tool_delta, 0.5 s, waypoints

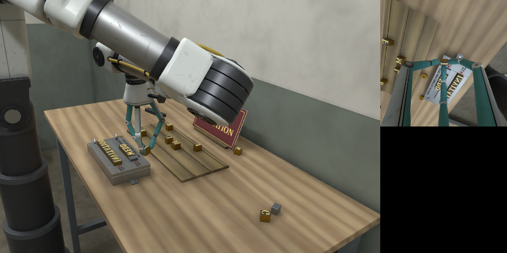R -119 435 835, 8 100 4, -88 9 -46, 16, tips 0 -17 199, 15 11 200, -6 4 196. Base. Camera 529, 1 40 92, 100 -3 0

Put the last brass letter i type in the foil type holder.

R368538508507498544485t500509497i491488496m500499500 B500500500
